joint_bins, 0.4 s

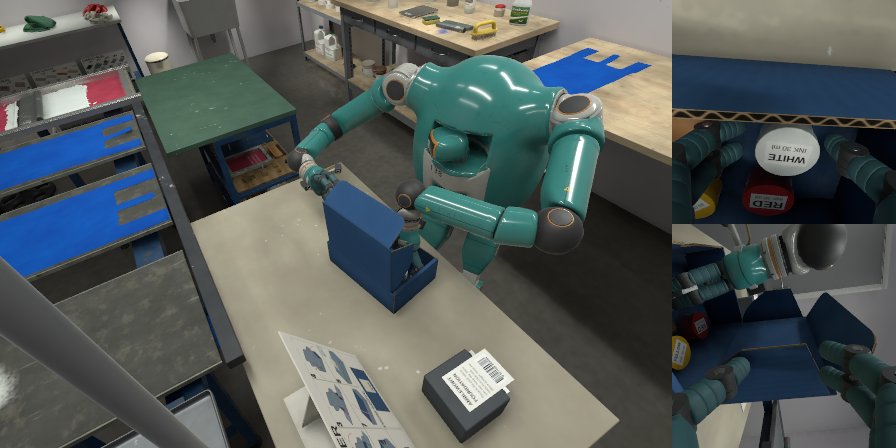R joints 16 54 -4 112 132 -45 -66, 443 -177 184, 36 93 0, 6 -2 100, 56, tips 0 -37 145, 12 36 146, -12 36 146. L joints 84 33 -73 104 68 -88 -12, 432 8 23, 18 0 -98, 16 99 3, 65, tips 0 42 145, 12 -39 146, -12 -41 146. Torso joints 472. Base. Camera 986 329 817, -52 -50 -69, -62 78 -9

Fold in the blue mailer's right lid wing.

140 119 116 136 105 141 98 126 128 118 129 128 135 129 128 135 129 129 129 129 129 128 127 129 146 128 128 128 128 126 128 128 128 128 127 128 128 128
